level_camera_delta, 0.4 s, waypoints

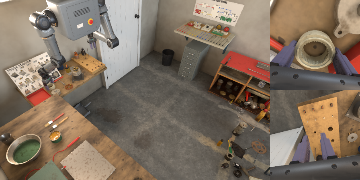R -457 989 1625, 0 100 0, -69 0 -73, 28. L -890 1241 1257, 0 100 0, -18 0 -98, 85. Base. Camera 1266, 1 72 70, 100 -1 0

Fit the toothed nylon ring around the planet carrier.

L500498500500500500489 B500500500
